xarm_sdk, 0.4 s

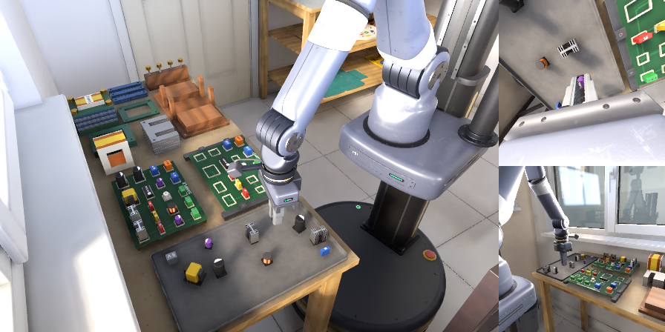R 461 -24 56, 1 0 -100, -40 -91 0, 12. Base. Camera 832 337 655, -48 -58 -66, -76 65 -2
arm.set_servo_cartesian([461.0, -24.3, 56.1, -179.9, -0.4, -23.9])
arm.set_gripper_position(94)
base.move(0.0, 0.0, 0.0)

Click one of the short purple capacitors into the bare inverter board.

arm.set_servo_cartesian([442.4, -62.5, 58.7, -180.4, -0.3, 10.7])
arm.set_gripper_position(0)
base.move(0.0, -0.1, 0.0)
